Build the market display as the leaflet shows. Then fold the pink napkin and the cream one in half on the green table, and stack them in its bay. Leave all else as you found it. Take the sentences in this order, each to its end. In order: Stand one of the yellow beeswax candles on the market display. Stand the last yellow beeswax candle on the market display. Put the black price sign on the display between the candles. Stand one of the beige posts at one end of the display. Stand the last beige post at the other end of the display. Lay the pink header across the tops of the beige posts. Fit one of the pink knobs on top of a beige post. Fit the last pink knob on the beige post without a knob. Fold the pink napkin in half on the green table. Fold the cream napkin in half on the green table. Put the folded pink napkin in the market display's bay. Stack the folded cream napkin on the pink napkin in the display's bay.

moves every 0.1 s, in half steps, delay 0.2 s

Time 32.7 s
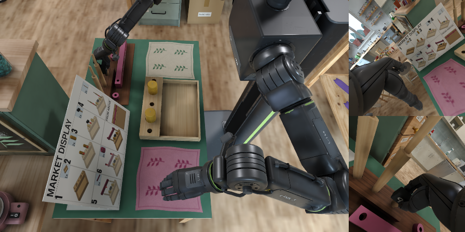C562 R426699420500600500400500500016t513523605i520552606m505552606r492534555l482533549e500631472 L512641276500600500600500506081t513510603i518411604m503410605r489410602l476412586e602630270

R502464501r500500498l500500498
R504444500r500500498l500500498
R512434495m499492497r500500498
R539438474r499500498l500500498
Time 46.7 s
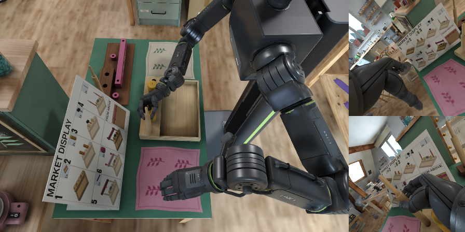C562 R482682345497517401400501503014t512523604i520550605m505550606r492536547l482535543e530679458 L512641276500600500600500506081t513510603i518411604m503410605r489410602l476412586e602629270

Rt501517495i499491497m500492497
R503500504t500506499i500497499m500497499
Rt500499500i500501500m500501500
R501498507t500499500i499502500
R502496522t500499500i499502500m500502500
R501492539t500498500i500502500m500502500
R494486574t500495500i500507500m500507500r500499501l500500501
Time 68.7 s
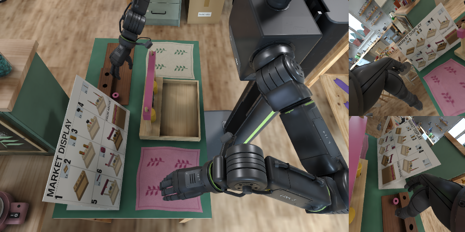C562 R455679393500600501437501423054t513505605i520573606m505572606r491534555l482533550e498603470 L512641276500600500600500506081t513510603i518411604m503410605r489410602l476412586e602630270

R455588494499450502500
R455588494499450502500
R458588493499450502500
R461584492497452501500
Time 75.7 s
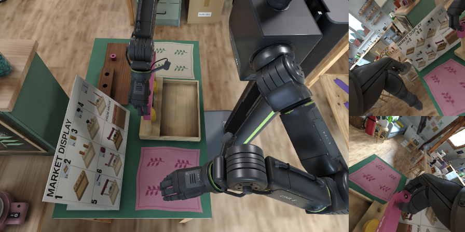C562 R482663343502600498487499401021t513519604i520554606m505552605r492536547l482535543e495600438 L512641276500600500600500506081t513510603i518411604m503410605r489410602l476412586e602630270

hold
Rt501507499i500496499m500497499
R504498502t499500500i500499500m500499500
R504496502t500499500i500501500m500501500
R504494502t500499500i499502500m500502500
R504480502t500499500i500503500m500503500
R501462507t500498500i500503500m500503500e503480506
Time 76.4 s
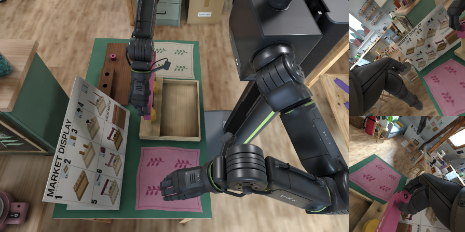C562 R482663343502600499487499401024t513517605i520556606m505553606r492536547l482535543e495600438 L512641276500600500600500506081t513510603i518411604m503410605r489410602l476412586e602630270

R486452533500504500500t500493500i500509500m500511500r500499503l500499503e504470530
R471450566500510500500t500488500i500513500m500516500
R453462598500516500500t500489500i500513500m500516500r500498506l501499505
R443474621500518500500t500494499i500508499r500500503
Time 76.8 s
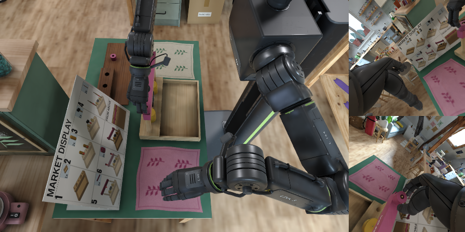C562 R481657346502600499485499401040t513511605i520565606m505563606r492536549l481534545e496597442 L512641276500600500600500506081t513510603i518411604m503410605r489410602l476412586e602630270

R436484634502518501500r500500503l500500502e510494610
R436488638502518501500r500500502l500500501e515500611
R435494640502518501500l500500501e519504606
R435500640502520501500e522512601
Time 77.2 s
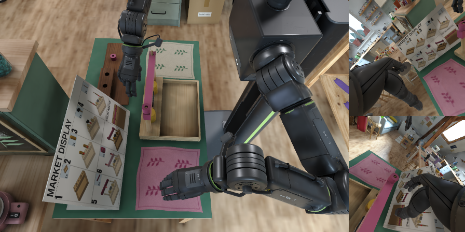C562 R471654365501600498476499403054t513506604i520572605m505573606r492535553l482534548e497595458 L512640277500600500600500506081t513510603i518411604m503410605r489410602l476412586e602630270

R435512640502520501500r500500501l500500501e525520596
R434522637502520501500e525526587
R438534630500518500500e526528578
R444544620500518500500r500499501e523536567
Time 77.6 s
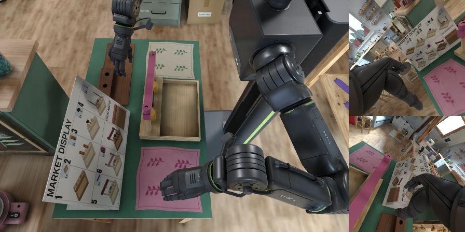C562 R461655386501600499466499406054t513506604i520572605m505573606r492535554l482534549e501597474 L512641276500600500600500506081t513510603i518411604m503410605r489410602l476412586e602630270

R447552613502518501500e521536557
R451560606502518501500l501499501e516540545
R454568600502516501500e514542537
R455574594502516501500
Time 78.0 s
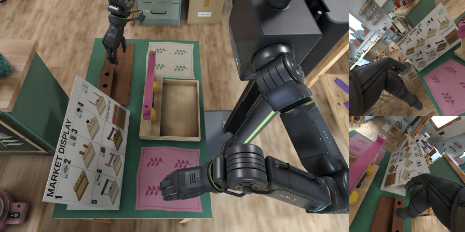C562 R452663404501600499457499410054t513506604i520573605m505573606r492534555l482533549e504603484 L512641276500600500600500506081t513510603i518411604m503410605r489410602l476412586e602630270

R457580591502516501500
R459584587502516501500
R459586587502516501500
R461588588502516501500
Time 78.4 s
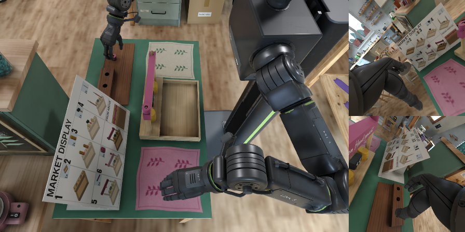C562 R445674418501600499450500414054t513506604i520573605m505573606r492534555l482533550e506610488 L512641276500600500600500506081t513510603i518411604m503410605r489410602l476412586e602630270

R461588588500516500500
R460588585499516502500e504554502
R460586585501516503500
R460586585501516503500
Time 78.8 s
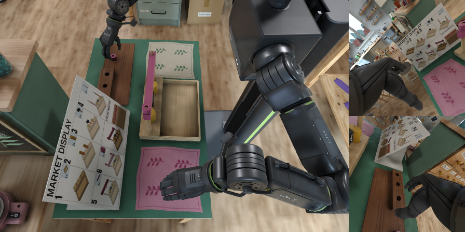C562 R439688431501600499443500418054t513506604i520573605m505573606r492534555l482533550e507619490 L512640276500600500600500506081t513510603i518411604m503410605r489410602l476412586e602630270

R461586584502516501500
R463584580502516501500
R470570568502512501500
R478554552502510501500
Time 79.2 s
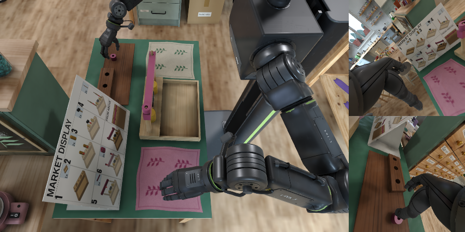C562 R432701443501600499436500423054t513506604i520573605m505573606r492534555l482533550e508628489 L512641277500600500600500506081t513510603i518411604m503410605r489410602l476412586e602629270

R487532532
hold
hold
hold
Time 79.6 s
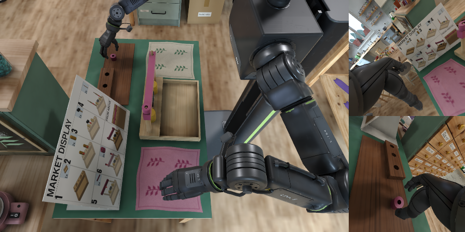C562 R429708450501600500433500426054t513506604i520573605m505573606r492534555l482533550e508633486 L512641277500600500600500506081t513510603i518411604m503410605r489410602l476412586e602629270

hold
R504514502499500502500t500505500i500497500m500497499
R507530504t500507500i500494500m500495499
R507544504t500507501m500495500
R505546503t500505500i500495500m500495500
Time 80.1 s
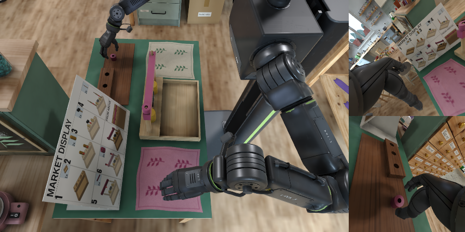C562 R429710450500600500433500426048t513509604i520570605m505571605r492534555l482533550e508635486 L512641276500600500600500506081t513510603i518411604m503410605r489410602l476412586e602629270

R504534502t500504500i500495500m500495500
Rt500504500i500495500m500495500
Rt500504500i500495500m500495500
R502500501i500495500m500495500
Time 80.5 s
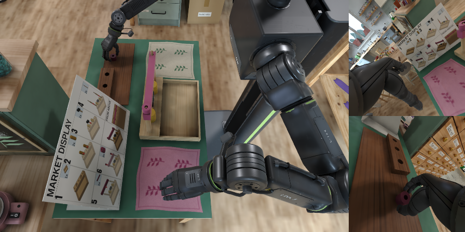C562 R430716450500600500433500426036t513515604i520563605m505564605r492534555l482533550e508639484 L512641276500600500600500506081t513510603i518411604m503410605r489410602l476412586e602629270

Rt500503500i500495500m500495500
Rt500503500i500495500m500495500
Rt500503500i500495500m500495500
Rt500504500i500495500m500495500
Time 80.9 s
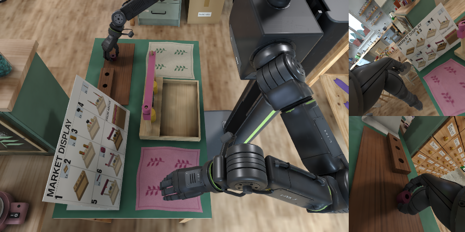C562 R430716450500600500433500426027t513518604i520558605m505558605r492534555l482533550e508639484 L512641276500600500600500506081t513510603i518411604m503410605r489410602l476412586e602629270

Rt500499500i500495500m500495500
R502496501t500504499i500499499m500499499
R502480501500498500500t500510498i499498499m500498498r500500498l500500498
R505458498500496500500t501516497i499497499m500497498e500468521
R517424489500490500500t501514497i499495499m500495498r500500497e504444539
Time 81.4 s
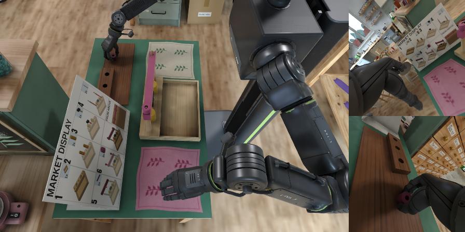C562 R430716450500600500433500426024t513518604i520554605m505555605r492534555l482533550e508639484 L512641276500600500600500506081t513510603i518411604m503410605r489410602l476412586e602629270

R534398480500486500500i499493498m500493498l501500498e511426554
R547376469500480500500i499492498m500492498r500500498e519416556
R556366464500478500500r500500498l501500498e521414553
R558362461498478499500r500500498l500500498
